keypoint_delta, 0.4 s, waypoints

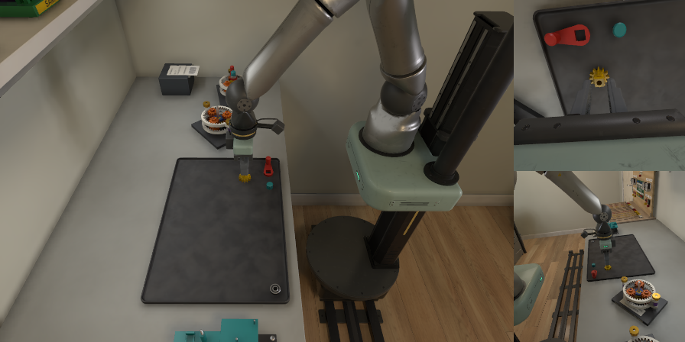R -31 611 627, 0 100 0, 0 0 -100, 22. Base. Camera 662, 0 71 71, 100 -1 0

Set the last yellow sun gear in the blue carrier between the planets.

R499514500 B500500500
